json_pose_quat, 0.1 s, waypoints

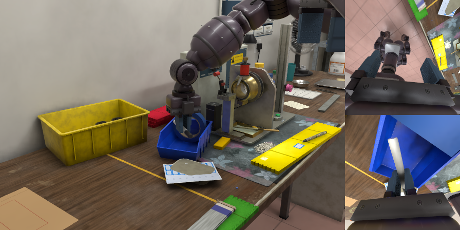R 675 -481 91, 1 1 -100, -96 -27 -1, 13. L 482 -71 403, 0 0 -100, 0 -100 0, 94. Camera 761 461 468, -5 -94 -34, -100 6 0
{"right": {"position": [0.675, -0.481, 0.091], "rotation": [0.007, -0.796, 0.605, 0.000], "gripper": 0.013}, "left": {"position": [0.482, -0.071, 0.403], "rotation": [0.000, -1.000, 0.000, -0.001], "gripper": 0.094}}

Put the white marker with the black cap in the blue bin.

{"right": {"position": [0.673, -0.485, 0.058], "rotation": [0.008, -0.799, 0.601, -0.001], "gripper": 0.000}, "left": {"rotation": [0.000, -1.000, 0.000, 0.000]}}
